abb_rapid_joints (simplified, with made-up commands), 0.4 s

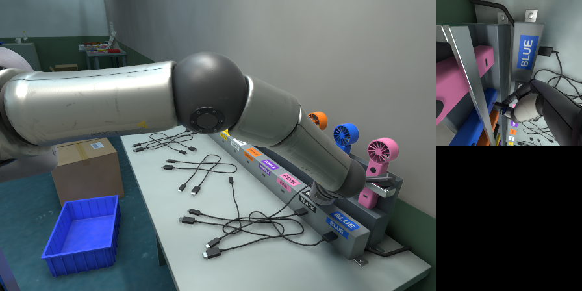R joints 107 33 17 59 37 -41 85, 671 -224 919, 74 67 -5, -15 8 -99, 0, tips 9 32 104, 13 46 106, 6 37 53, -9 36 47. Torso joints 777. Base. Camera 170 -573 1269, 45 78 -43, 87 -49 1
MoveAbsJ [106.5,33.0,17.3,59.4,37.3,-41.2,85.2], v10, fine, tool0;
g_MoveTo 0.0;
Set_thumb [8.8,32.1,104.0];
Set_index [13.5,46.3,105.6];
Set_middle [5.7,37.4,53.1];
Set_ring [-8.9,36.4,47.2];
Set_torso [777.4];
Set_base [0.0,0.0,0.0];

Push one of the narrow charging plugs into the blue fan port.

MoveAbsJ [102.6,32.1,19.2,53.2,38.8,-45.2,87.0], v80, fine, tool0;
Set_thumb [14.7,53.9,94.1];
Set_index [18.6,23.3,94.6];
Set_middle [5.6,37.4,53.0];
Set_ring [-8.9,36.5,47.1];
